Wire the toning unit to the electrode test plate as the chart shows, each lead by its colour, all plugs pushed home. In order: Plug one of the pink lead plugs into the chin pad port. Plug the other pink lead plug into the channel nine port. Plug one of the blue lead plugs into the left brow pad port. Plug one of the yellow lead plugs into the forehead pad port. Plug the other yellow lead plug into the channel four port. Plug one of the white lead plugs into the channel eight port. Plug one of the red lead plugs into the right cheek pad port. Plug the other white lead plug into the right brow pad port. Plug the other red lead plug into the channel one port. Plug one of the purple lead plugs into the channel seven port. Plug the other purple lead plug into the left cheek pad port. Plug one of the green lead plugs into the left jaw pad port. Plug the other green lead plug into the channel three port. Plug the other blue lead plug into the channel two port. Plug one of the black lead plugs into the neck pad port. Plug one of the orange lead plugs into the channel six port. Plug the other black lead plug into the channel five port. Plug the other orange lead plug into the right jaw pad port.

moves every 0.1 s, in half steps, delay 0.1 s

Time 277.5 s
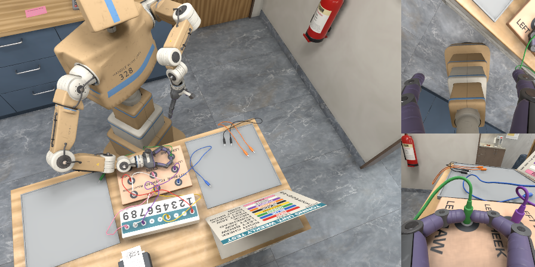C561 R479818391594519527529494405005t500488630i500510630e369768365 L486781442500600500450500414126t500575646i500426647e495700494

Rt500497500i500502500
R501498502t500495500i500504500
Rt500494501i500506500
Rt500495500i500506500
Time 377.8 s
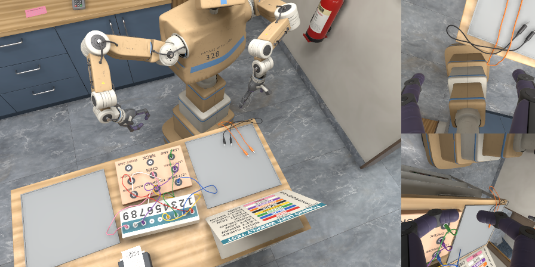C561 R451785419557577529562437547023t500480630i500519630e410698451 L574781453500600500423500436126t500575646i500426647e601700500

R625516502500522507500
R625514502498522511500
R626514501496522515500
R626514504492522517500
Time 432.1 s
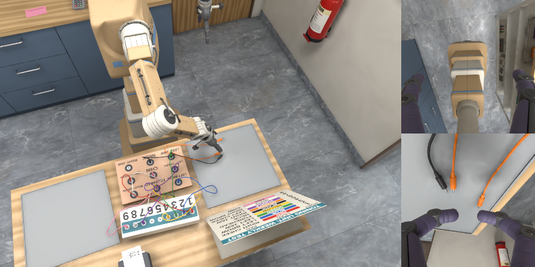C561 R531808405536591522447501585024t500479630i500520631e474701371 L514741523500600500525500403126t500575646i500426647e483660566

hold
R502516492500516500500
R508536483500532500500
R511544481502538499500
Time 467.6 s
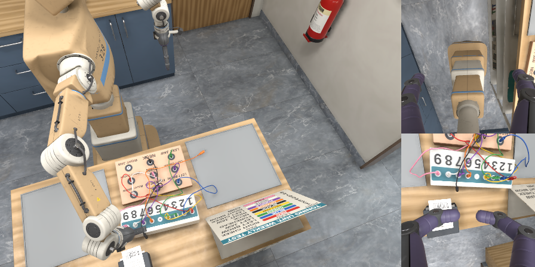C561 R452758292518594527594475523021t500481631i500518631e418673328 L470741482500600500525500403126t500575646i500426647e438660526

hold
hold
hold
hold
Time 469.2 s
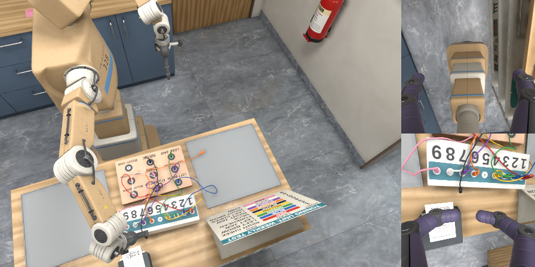C561 R452775291518594527594475523021t500481631i500518631e419690327 L470758482500600500525500403126t500575646i500426647e439675526

R495536503e507546500 L497536502e500540493
R496538505e507546500 L494536502e500542493
R498534504e507544500 L496534501e500540493
R495534503e508544502 L497536502e500540493
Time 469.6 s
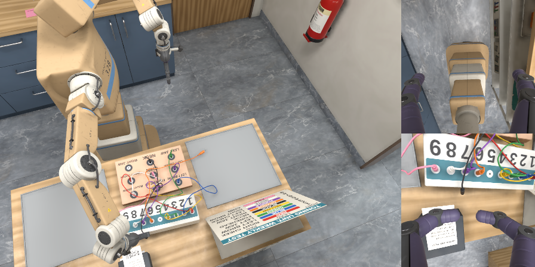C561 R452784292518594527594475523021t500481631i500518631e419699327 L469766482500600500525500403126t500575646i500426647e439683526

R495536503e507546500 L497538502e500540493
R496538505e507548500 L495538503e500540493
R498538504e508548502 L497538502e500542493
R498536504e508548502 L497538502e500542493
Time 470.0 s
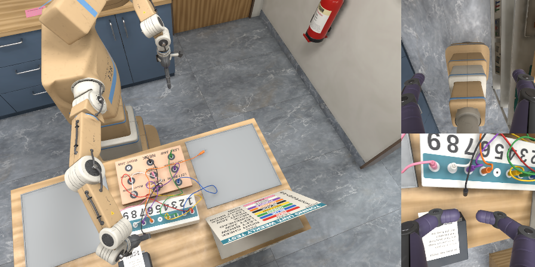C561 R452792291518594527594475523021t500481631i500518631e420708327 L469775482500600500525500403126t500575646i500426647e439692526

R496530505e508542502 L497530502e497538492
R496518505e507530503 L497518502e497526492
hold
hold
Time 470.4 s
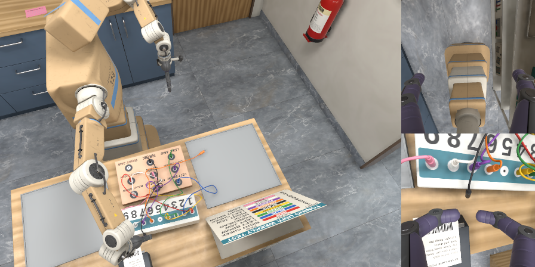C561 R452798292518594528594475523021t500481631i500518631e420716328 L469781482500600500525500403126t500575646i500426647e439699526

hold
hold
hold
R501518512498502501500
R506538523496502505500
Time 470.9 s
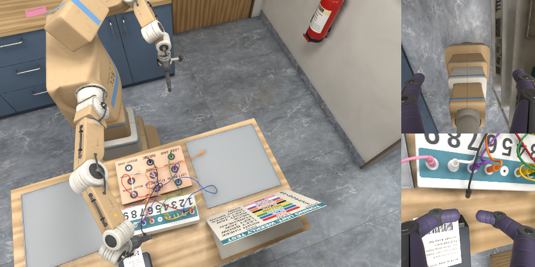C561 R452798292518594528594475523021t500481631i500518631e420716328 L469781482500600500525500403126t500575646i500426647e439699526

R506546527496502508500
R507544524494502506500
R506540520
R503534515498500501500
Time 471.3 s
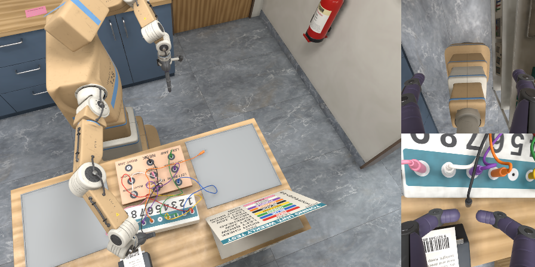C561 R454808296515596525595480522021t500481631i500518631e417720327 L469781482500600500525500403126t500575646i500426647e439699526

R501526512
R500518510
R498508504
R497500502
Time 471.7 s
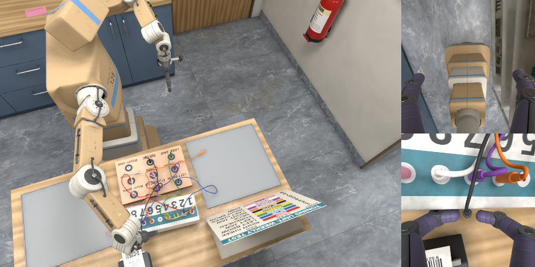C561 R455815298514596524595480522021t500481631i500518631e417723326 L469781482500600500525500403126t500575646i500426647e439699526

hold
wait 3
Rt500505500i500495500
hold
Ri500495500
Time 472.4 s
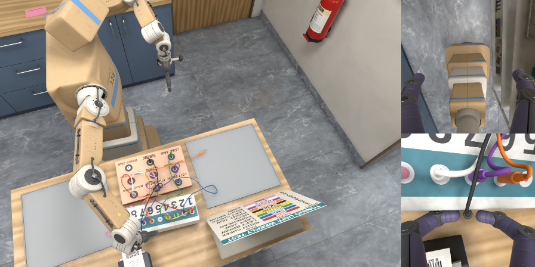C561 R455815298514596524595480523018t500482631i500517631e417723326 L469781482500600500525500403126t500575646i500426647e439699526

Rt500503500i500495500
Rt500503500i500495500
Rt500499499i500499499
Rt500504496i500492495
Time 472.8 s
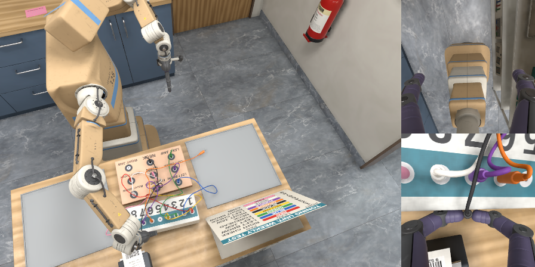C561 R455815298514596524595480523009t500487631i500512631e417723326 L469781482500600500525500403126t500575646i500426647e439699526

Rt500510493i500484489
Rt500514491i500480486
Rt500513492
Rt500514492i500479486
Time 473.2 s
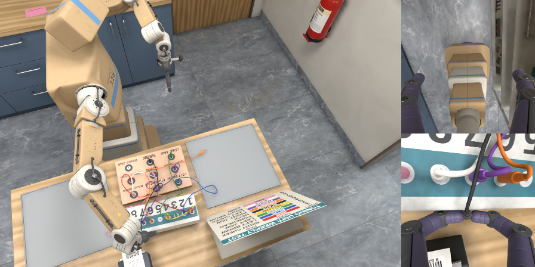C561 R455815298514596524595480523007t500487629i500510630e417723326 L469781482500600500525500403126t500575646i500426647e439699526

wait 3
R497494502
R497488502
R497482502
R497476502
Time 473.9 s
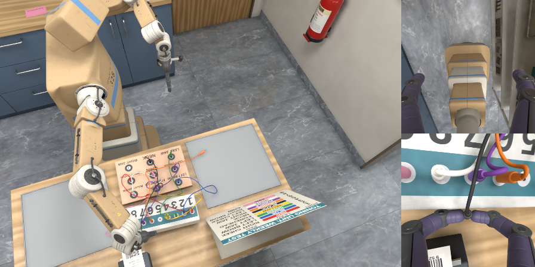C561 R455814298514596524595480523006t500488630i500511630e417723326 L469781482500600500525500403126t500575646i500426647e439699526

R498466504
R497458507
R495450511
R495448513
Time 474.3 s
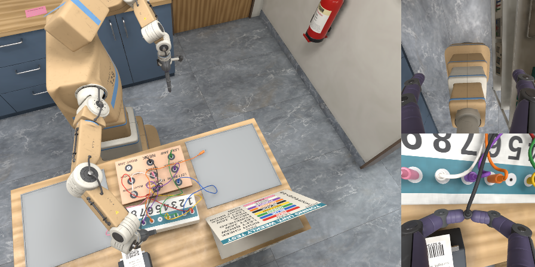C561 R455806298514596524595480523006t500488630i500511630e416719326 L469781482500600500525500403126t500575646i500426647e439699526

R495466511
hold
hold
hold
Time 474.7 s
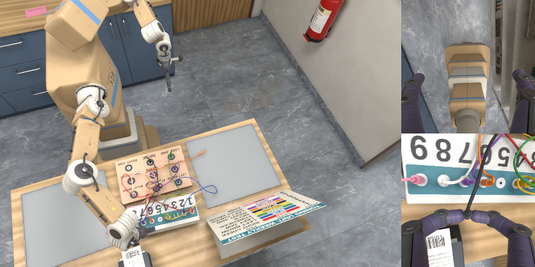C561 R455801299514596524595480523006t500488630i500511630e414715327 L469781482500600500525500403126t500575646i500426647e439699526

R500476507508528497500
R505454514513556494500
R509444520517568493500e442492500
R514444524523572492500e442492503
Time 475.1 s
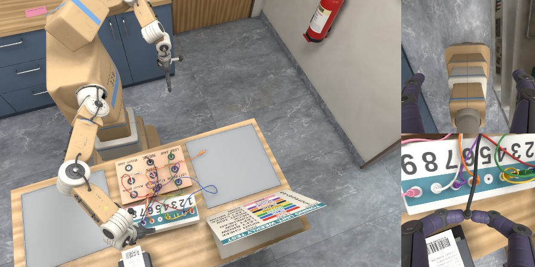C561 R456795301523594524597477495006t500488630i500511630e408715327 L469781482500600500525500403126t500575646i500426647e439699526

R523454530529574493500e443508502
R531468539532572493500
R534488542534570494500
R532506541536568493500
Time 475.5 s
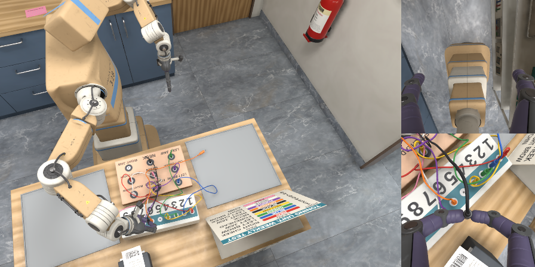C561 R463787308542587526578480441006t500488630i500511630e395716327 L469781482500600500525500403126t500575646i500426647e439699525

R523528530540568492500
R511548519540562492500
R501552509525538495500
R498542504511512498500
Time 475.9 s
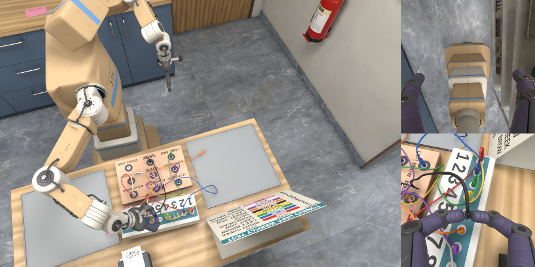C561 R468795313558578525542498409006t500488630i500511630e384732329 L469781482500600500525500403126t500575646i500426647e439699525

R497524502
hold
hold
R496496501
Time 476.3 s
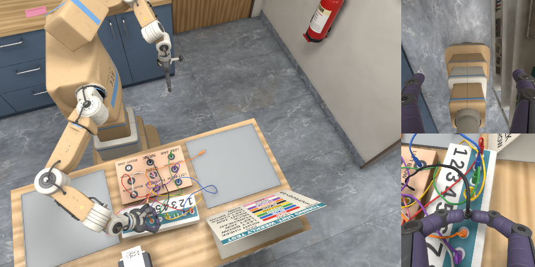C561 R468799313559577526540500408006t500488630i500511630e384736329 L469781482500600500525500403126t500575646i500426647e439699526

hold
R501502502497500502500
R508508504496500505500
R509512506496500505500
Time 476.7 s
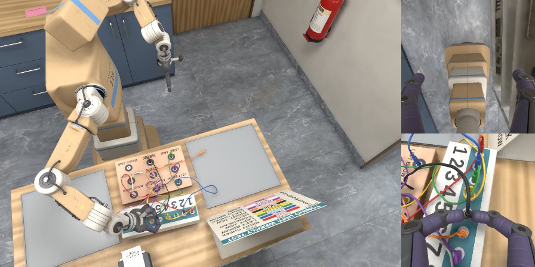C561 R468800313558578525540500408006t500488630i500511630e384736329 L469781482500600500525500403126t500575646i500426647e439699525

R506512506496500505500
R502508503
R499504503
R497504502
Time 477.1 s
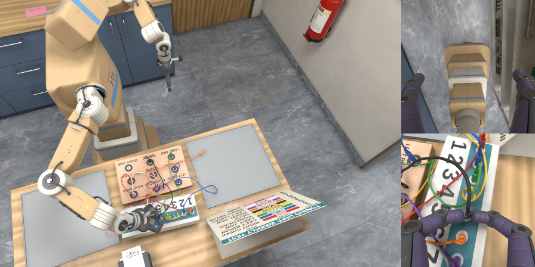C561 R470803314556580523540499408006t500488630i500511630e386736329 L469781482500600500525500403126t500575646i500426647e439699525

R497506502
R497506502
R498508501t500513492i500478484
hold
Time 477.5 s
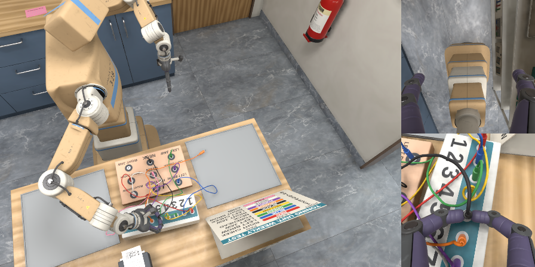C561 R470805314556580523540499408006t500488630i500511630e386737329 L469781482500600500525500403126t500575646i500426647e439699526

hold
hold
R496510501
R497518502
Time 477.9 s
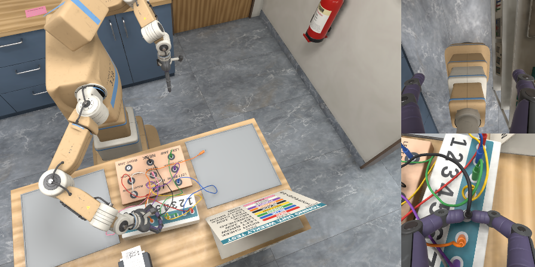C561 R470806314556580523540499408006t500488630i500510630e387737329 L469781482500600500525500403126t500575646i500426647e439699525

R497518502
R496520501
hold
hold
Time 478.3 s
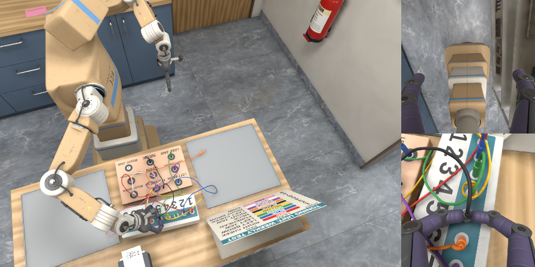C561 R470808314556579524540499408007t500487629i500510630e387738329 L469781482500600500525500403126t500575646i500426647e439699525

R496498501
R496492501
R496490501
hold
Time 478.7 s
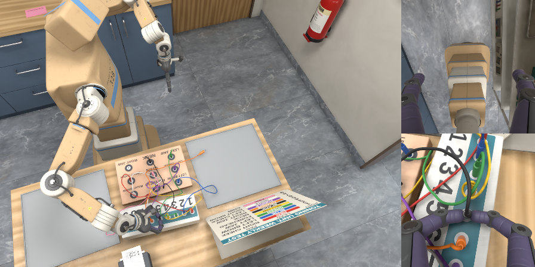C561 R470808314555580524540499408006t500487630i500510630e387738328 L470781481500600500525500403126t500575646i500426647e439700525

hold
R497492502
Rt500510494i500483489
R497494502t500504498i500494497
R497496499t500499500i500501500
R497498499t500497500i500503500
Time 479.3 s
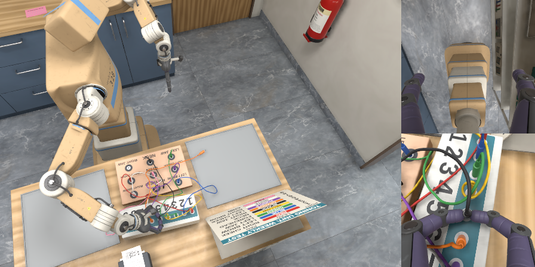C561 R470808314556580523540499408006t500487630i500510631e387738329 L469781482500600500525500403126t500575646i500426647e439699526

Rt500495500i500505500
Rt500494500i500507500
Rt500497500i500505500
Rt500500499
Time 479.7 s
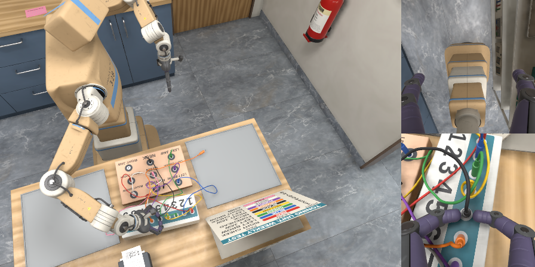C561 R470808313556580523540499408017t500482631i500515631e387738329 L469781482500600500525500403126t500575646i500426647e439699525

hold
hold
R498496501
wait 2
R489472498
R481446496
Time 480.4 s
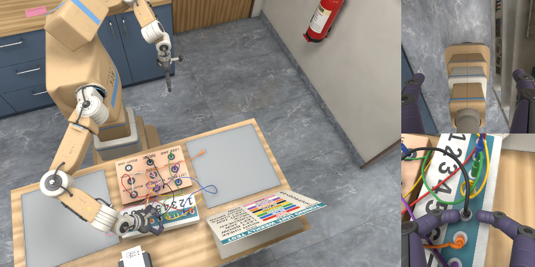C561 R470808313556580523540499408020t500481630i500517631e387738328 L469781482500600500525500403126t500575646i500426647e439699525

R478428496499500506500
R482424495496500512500
R491428497489500527500
R496438498484500537500e560424488
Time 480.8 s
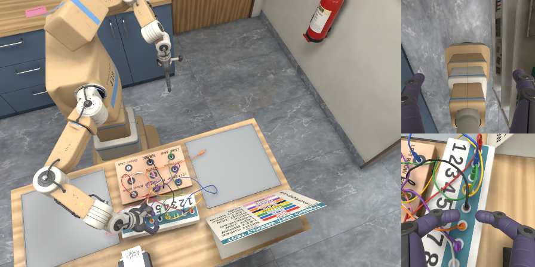C561 R466794312552582522540499408020t500481630i500518631e385730329 L469781482500600500525500403126t500575646i500426647e439699525

R499446503482500541500e573416494
R502454506483500538500e578424501
R502472506490500524500e557454502
Re526490499
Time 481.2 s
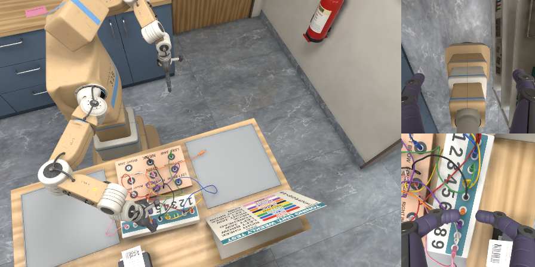C561 R465783311527596511540499408020t500481630i500518631e398714327 L469781482500600500525500403126t500575646i500426647e439700525

hold
hold
hold
hold
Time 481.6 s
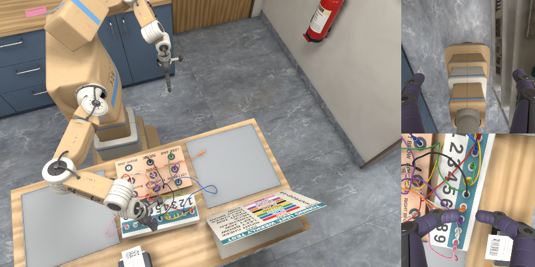C561 R466782311524597510540499408020t500481630i500518631e400713327 L469781482500600500525500403126t500575646i500426647e439699525

B501501496
R497496502 B502503486
B505506473
B508509459
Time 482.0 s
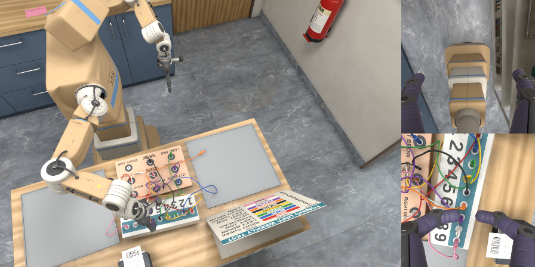C561 R463782310524597509538499407020t500481630i500518631e398713328 L470781481500600500523500403126t500575646i500426647e440699525

B510512446
B512514437
B514515431
B515516427
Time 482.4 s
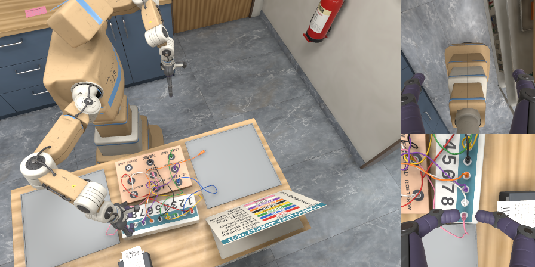C561 R442782306525597505524499403020t500481630i500518631e380712333 L474781473500600500508500400126t500575646i500426647e452699522

B514515429
B513515432
B512513440
B510511448
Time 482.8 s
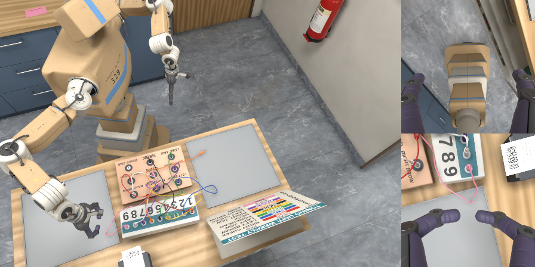C561 R411782305526597500502499400020t500481630i500518631e357713344 L479781462500600500486500401126t500575646i500426647e467699514

B507509461
B505506474
hold
hold
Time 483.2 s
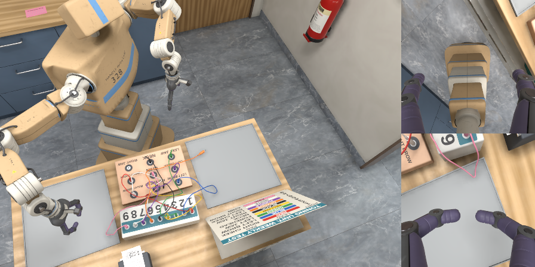C561 R394782308526597497490499401020t500481630i500518631e345713353 L480781454500600500474500403126t500575646i500426647e475699507

hold
hold
hold
R521500520496480493500t500499500i500502500e498492504
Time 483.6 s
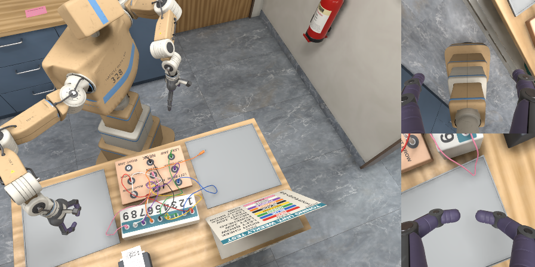C561 R393782307525597497489499401020t500481630i500518631e344713354 L480781454500600500474500403126t500575646i500426647e475699507

R545504537492460488500e492484510
R563506554489442483500e491492508
R575508565483430478500e492504506
R584512571478424474500
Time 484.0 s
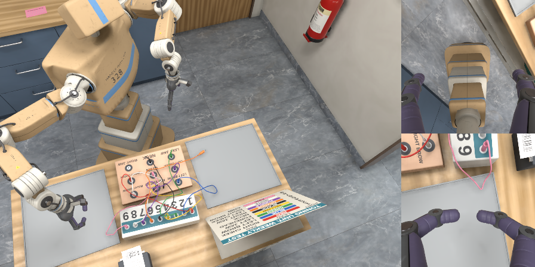C561 R402784314533594499516494401022t500481630i500519631e343710355 L480781454500600500474500403126t500575646i500426647e475699507

R591512574474418472500
R591510574469420472500
R596512578465418473500
R596512578463420474500
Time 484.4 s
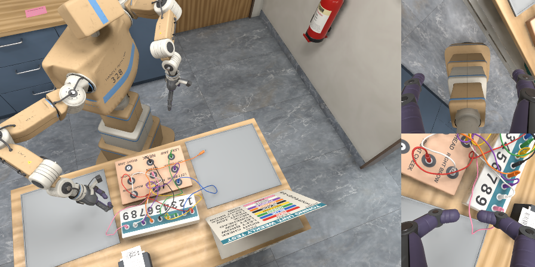C561 R422787329548587505564469430022t500481630i500519631e342714355 L480781454500600500474500403126t500575646i500426647e475699507

R595510576462424475500
R596510578457422476500
R595510576457424479500
R597512579453424481500
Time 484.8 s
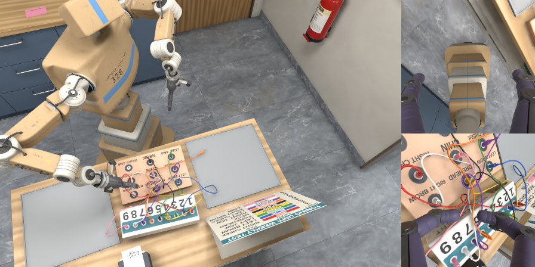C561 R443790345558581512582444487022t500481630i500519631e350719349 L480781454500600500474500403126t500575646i500426647e475699507

R597512579453426484500
R595510576454428485500
R596510578452426486500
R595510576453428491500
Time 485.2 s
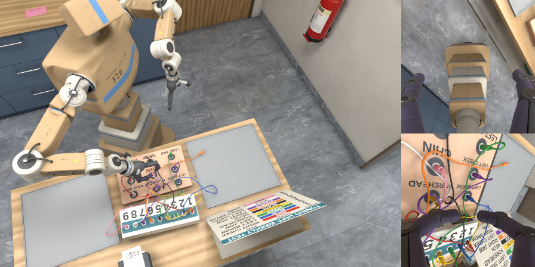C561 R465793361559579518563442551022t500481630i500519631e370728340 L480781454500600500474500403126t500575646i500426647e475699507

R598508576454426493500e643542505
R598510576455424494500e647524521
R595508576456426496500
R593510577459426496500
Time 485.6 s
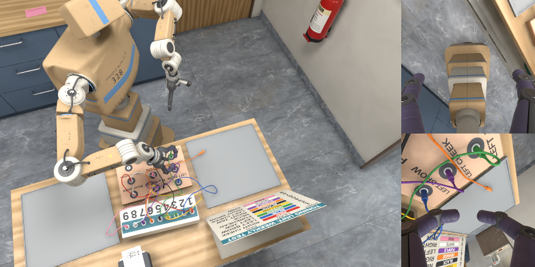C561 R487797377552582522517464592022t500481630i500519631e401737341 L480781454500600500474500403126t500575646i500426647e475699507

R595512576460424498500
R585518568466430499500
R571526558473438499500
R545536537482456498500
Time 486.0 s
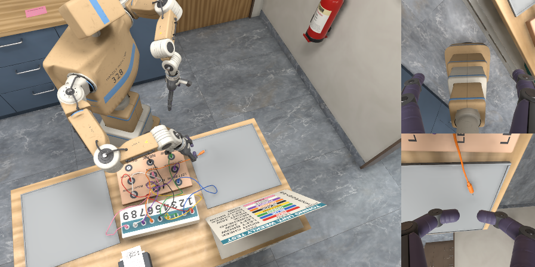C561 R507800393540589524464491593022t500481630i500519631e430737355 L480781454500600500474500403126t500575646i500426647e475699507

R522538519489474498500
R504524507
R499508503
hold
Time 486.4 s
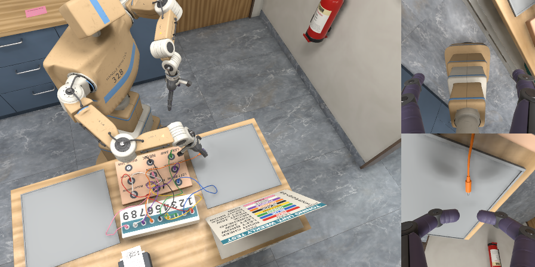C561 R513808398534591524443499582022t500481630i500519631e439738364 L480781454500600500474500403126t500575646i500426647e474699507

hold
hold
hold
R496498501
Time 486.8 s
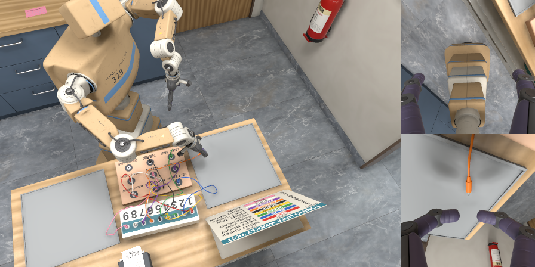C561 R514808398535591524443500582022t500481630i500519631e439738364 L480781454500600500474500403126t500575646i500426647e475699507

hold
hold
hold
R502520506498496501500
R507544510498494501500
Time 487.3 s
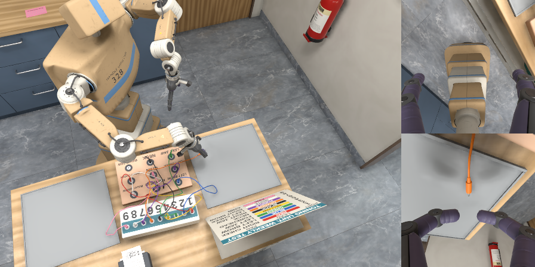C561 R513808398535591524444500583022t500481630i500519631e439738363 L480781454500600500474500403126t500575646i500426647e475699507

R508554509499496498500
R507554507499496498500
R504548502
R503538498
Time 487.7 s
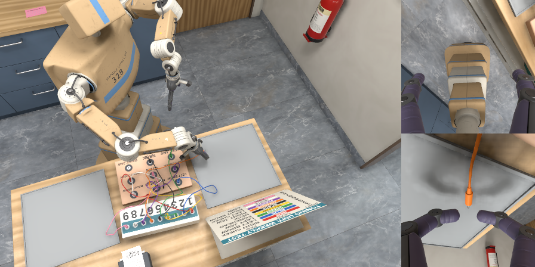C561 R515819399533591525440500580022t500481630i500519631e441743367 L480781454500600500474500403126t500575646i500426647e475699507

R504526492
R506516491t500505501i500495500
hold
Rt500504500i500495500
